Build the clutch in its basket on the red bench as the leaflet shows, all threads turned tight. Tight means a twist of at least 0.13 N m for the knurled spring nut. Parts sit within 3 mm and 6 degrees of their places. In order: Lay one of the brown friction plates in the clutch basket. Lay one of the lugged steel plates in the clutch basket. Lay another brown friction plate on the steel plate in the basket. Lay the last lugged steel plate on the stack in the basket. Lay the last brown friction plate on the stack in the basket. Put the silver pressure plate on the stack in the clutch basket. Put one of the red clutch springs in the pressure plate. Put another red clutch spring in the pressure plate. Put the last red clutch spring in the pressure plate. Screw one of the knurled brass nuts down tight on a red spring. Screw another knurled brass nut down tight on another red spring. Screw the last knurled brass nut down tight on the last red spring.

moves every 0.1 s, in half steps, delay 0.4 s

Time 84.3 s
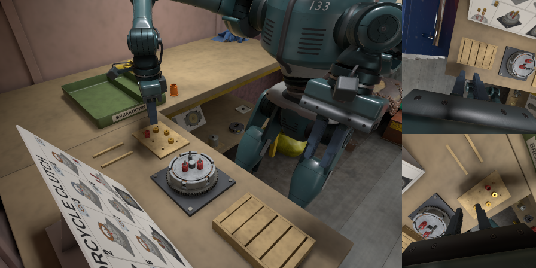C535 R463598410500600499469501595030e460519481 L551574336481597482432500573018e633530328

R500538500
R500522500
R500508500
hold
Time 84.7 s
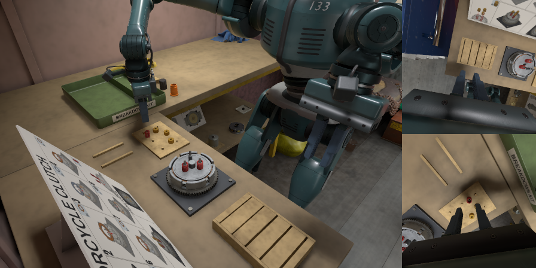C535 R455607422500600499469501595030e459524492 L551574336481597482432500573018e633531328

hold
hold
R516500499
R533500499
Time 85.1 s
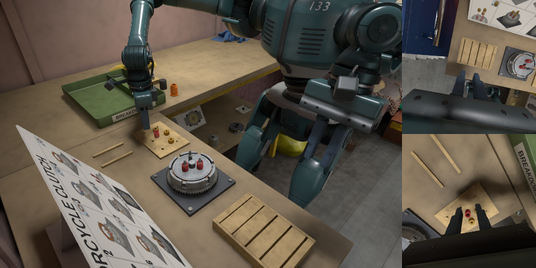C535 R455612422499600500469500595030e458526491 L551574336481597482432500573018e633530328

R538498499
R531498498
R518500499501500498500
hold
R500500500
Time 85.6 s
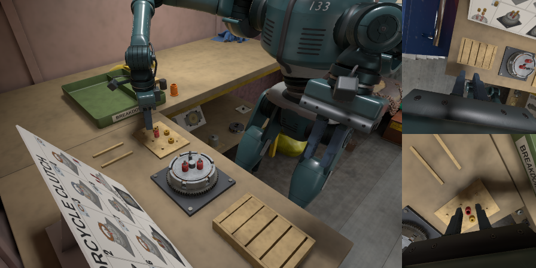C535 R460612422499600500469500595030e458526490 L551574336481597482432500573018e633530328

hold
hold
hold
hold
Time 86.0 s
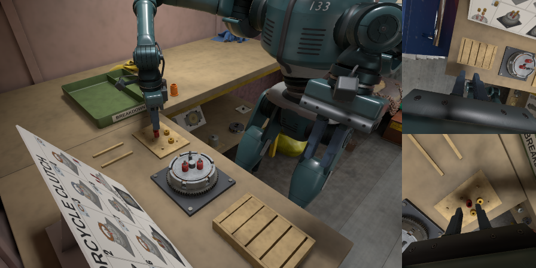C535 R463612422500600500469500595030e458526490 L551574336481597482432500573018e633530328

R500518500
R500536500e496528499
R502538501e496530499
R499530502
R500516500
hold
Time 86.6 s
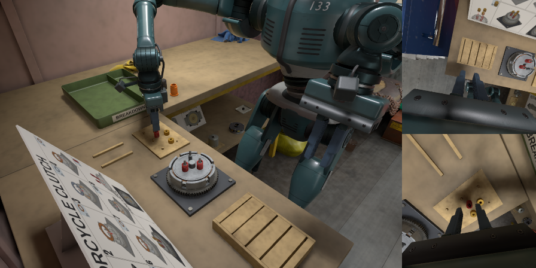C535 R463616422500600500469500595030e458528489 L551574336481597482432500573018e633531328

hold
R500500500500500500481
hold
hold
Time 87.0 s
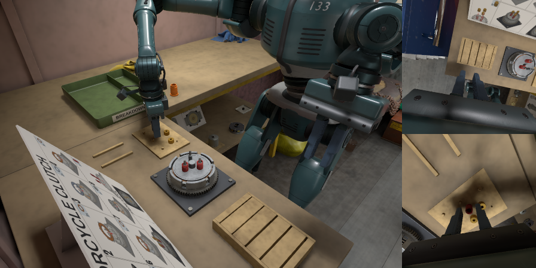C535 R463620422500600500469500595030e457531489 L551574336481597482432500573018e633530328

hold
hold
hold
R500500500500500500494
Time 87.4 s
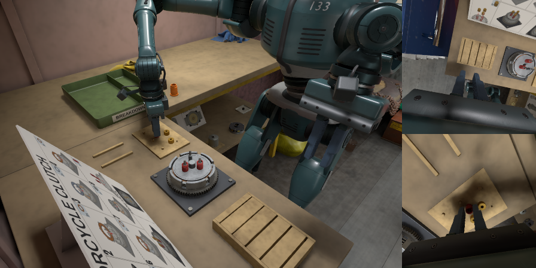C535 R463620422500600500469500595016e457531489 L551574336481597482432500573018e633531328

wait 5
R500486500
R500470500
R500450500
R501434498
R508416486
R521408468
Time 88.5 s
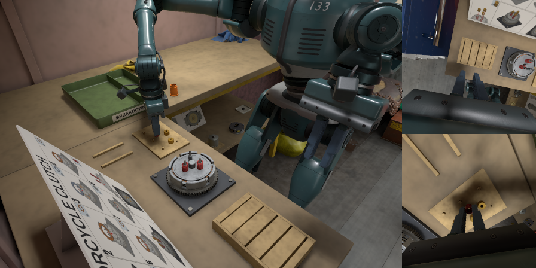C535 R463617422500600500469500595015e458530489 L551574336481597482432500573018e633530328

R541430441500500500500e506462448
R559460417e509470414
R566484404e514482394
R568498401
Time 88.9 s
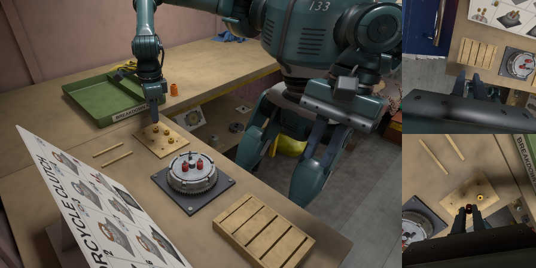C535 R465600419500600500469500595015e459523490 L551574336481597482432500573018e633530328

R568500401
R567500406
R559502417
R547506433497500500500
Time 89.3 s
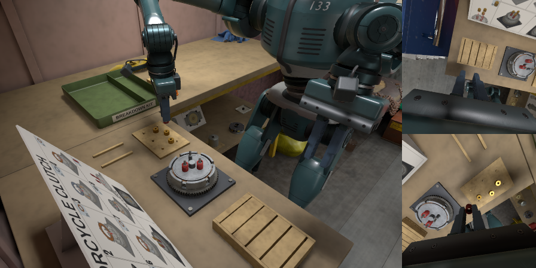C535 R479595400500600501469499595015e462519469 L551574336481597482432500573018e633530328

R529516461
R512522484e510506480
R502518497
hold
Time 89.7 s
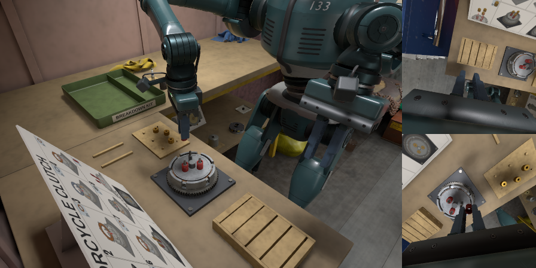C535 R490595383500600501469499595015e467520454 L551574336481597482432500573018e633530328

hold
hold
hold
hold
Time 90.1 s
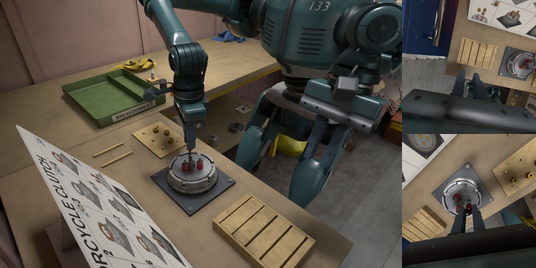C535 R493598380500600500469500595015e470522448 L551574336481597482432500573018e633530328

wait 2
R498502499
R497506500
R500510500
R500512500
R500512500
R500512500
R500510500
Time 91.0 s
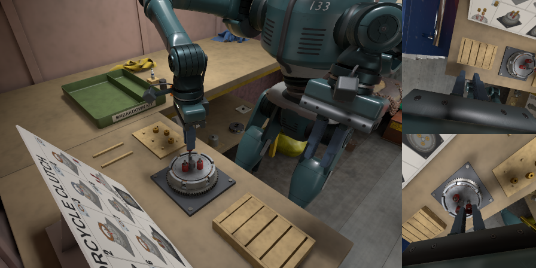C535 R493599380500600500469500595015e469522448 L551574336481597482432500573018e633530328

R500510500
R500512500
R500512500
R500512500
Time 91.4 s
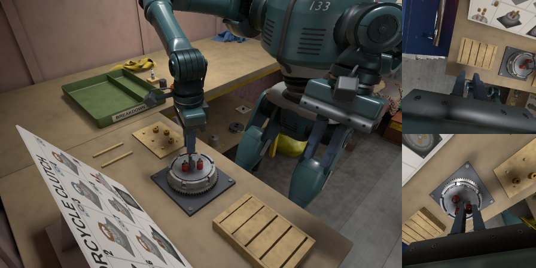C535 R493602380500600500469500595015e469523447 L551574336481597482432500573018e633530328

R500512500
R500512500
R500510500
R500512500
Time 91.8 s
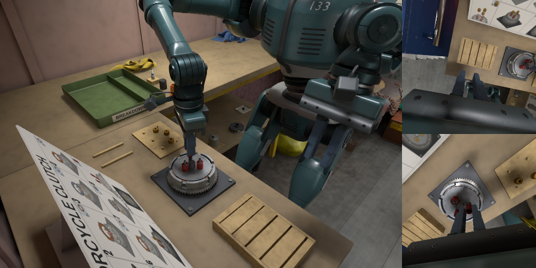C535 R493604380500600500469500595015e469525447 L551574336481597482432500573018e633530328

R500510500
hold
hold
R500500500500500500510
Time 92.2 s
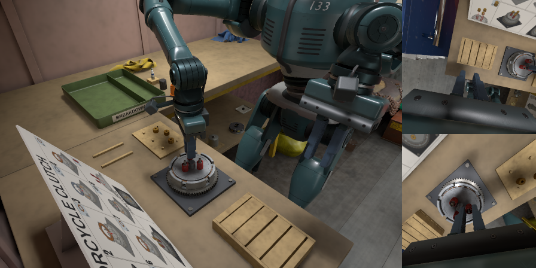C535 R493607380500600500469500595015e469526446 L551574336481597482432500573018e633530328

R500500500500500500509
hold
hold
hold
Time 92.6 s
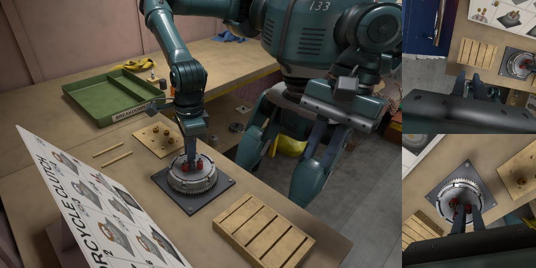C535 R493608380500600500469500595015e469527446 L551574336481597482432500573018e633530328

R500488500500496500500
R500472500500490500500
R496456509500488500500
R488448523500488500506
R472460554500488500500
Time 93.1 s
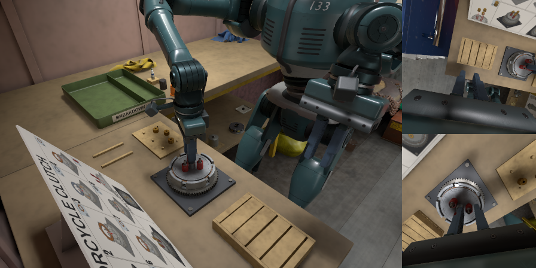C535 R493608380500600500469500595024e469526446 L551574336481597482432500573018e633530328

R456484589500490500500
R446500607501490498500e463488607
R446506607501488498500
R453524597503488500500
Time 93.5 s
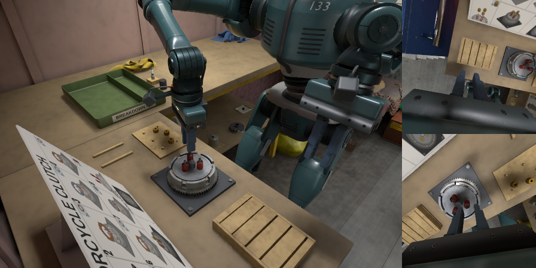C535 R491598383500600499461501592030e466521454 L551574336481597482432500573018e633530328

R460546585502488501500
R472560554502488501500
R489562522502488501500
R499552502
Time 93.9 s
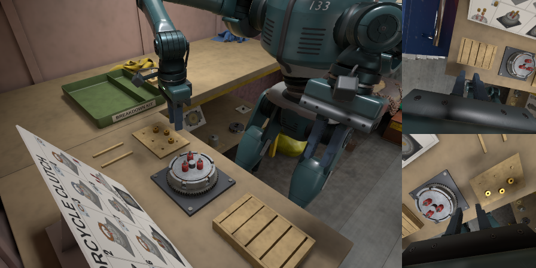C535 R480598405500600499453501588030e460521477 L551574336481597482432500573018e633530328

R501538498500498500500
R500520500
R500508500
hold
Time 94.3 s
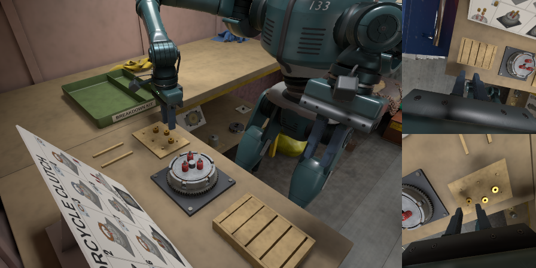C535 R475609415500600500447500585030e458526482 L551574336481597482432500573018e633530328

hold
hold
R500518500e500502493
R502538501
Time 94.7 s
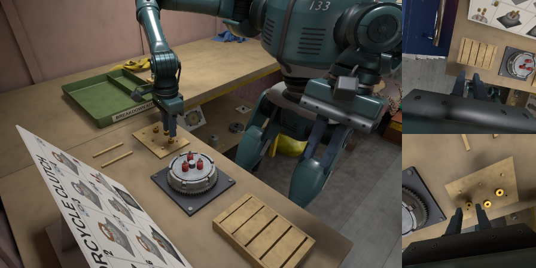C535 R475614415500600500446500584030e458529481 L551574336481597482432500573018e633530328

R502542501
R500532500
R500518500
R500506500
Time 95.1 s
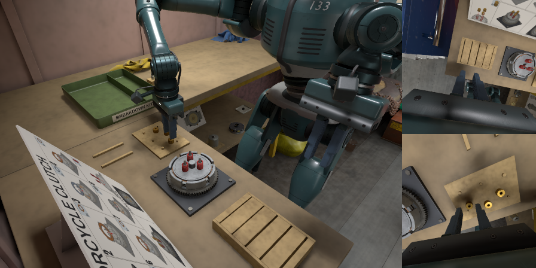C535 R475617414500600500446500584030e458529480 L551574336481597482432500573018e633530328

hold
R500498500500500500470
hold
R500500500
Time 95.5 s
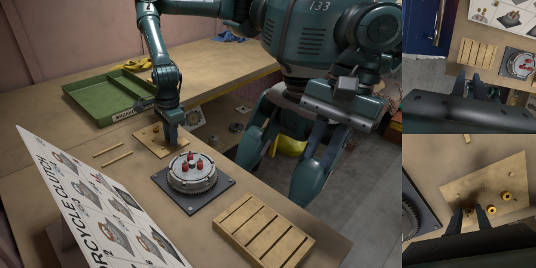C535 R475623415500600500446500584030e458533478 L551574336481597482432500573018e633530328

hold
hold
hold
hold
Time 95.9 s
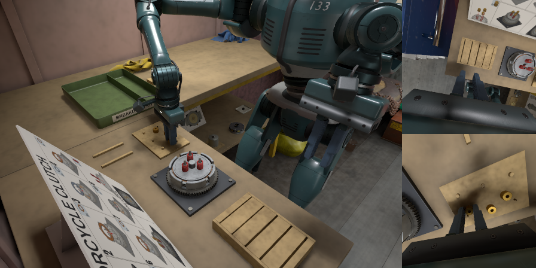C535 R475623414500600500446500584018e458532479 L551574336481597482432500573018e633530328

hold
R500488500500484500500
R500472500500470500500
R500454500500464500500
R501438498503464500500
R504418488503464500500
R513408475500464500500e510452490
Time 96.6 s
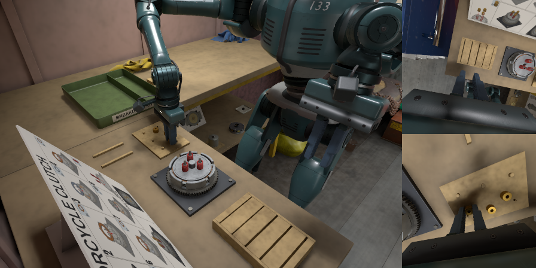C535 R475622415500600500442500582017e458532479 L551574336481597482432500573018e633530328

R530426445500464500500
R545454419500466500500
R554480403501466498500
R557494400500464500500
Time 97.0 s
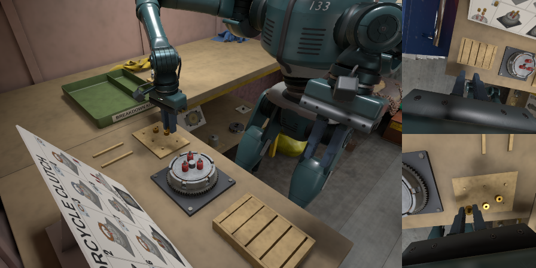C535 R476609414500600500423500563017e458526481 L551574336481597482432500573018e633530328

R557500400499464502500
R554500403499464502500e543506405
R549502414500464500500
R537504433500466500500
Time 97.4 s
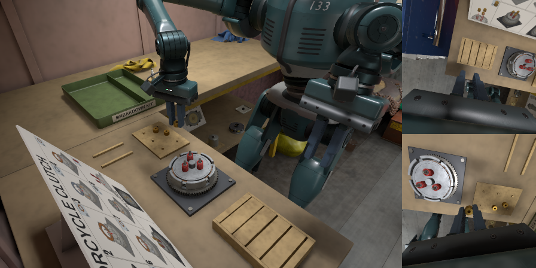C535 R486597396500600500407500538017e463521461 L551574336481597482432500573018e633530328

R523514459498480499500
R509520482
R501516496
hold
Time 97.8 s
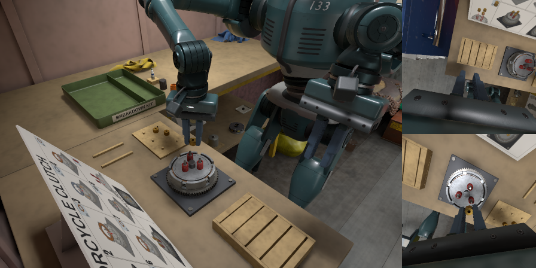C535 R497597376500600501401500511017e472524443 L551574336481597482432500573018e633530328

hold
hold
hold
hold
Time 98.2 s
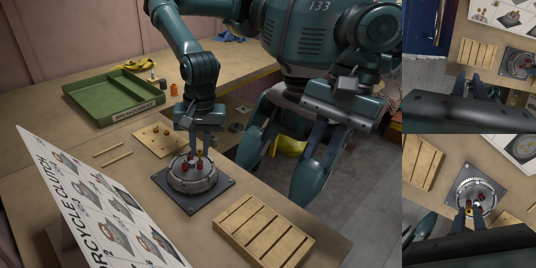C535 R499601373500600500400500506017e474526440 L551574336481597482432500573018e633530328

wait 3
R502502501
R502506501
R502510501
R500512500
R500512500
R500512500
R500510500
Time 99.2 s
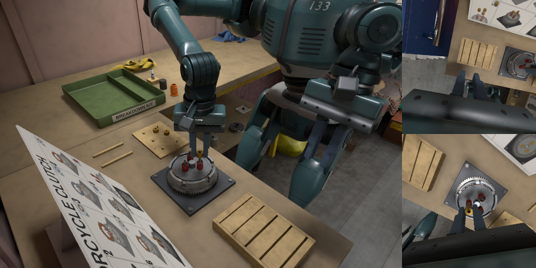C535 R499601373500600500400500506017e473527440 L551574336481597482432500573018e633530328

hold
hold
hold
R499502502
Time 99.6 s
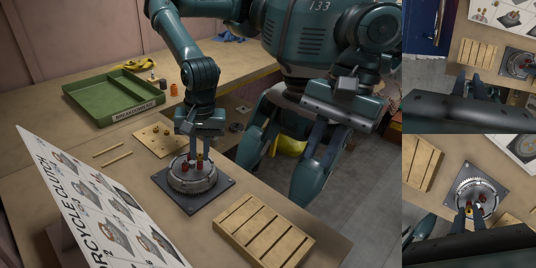C535 R499604373500600500400500506017e473528440 L551574336481597482432500573018e633530328

R499504502
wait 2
R500504500500548500500
R499504502500598500500
R499506502500620500500e505488496
R500506500499622502500
R500506500497622500500
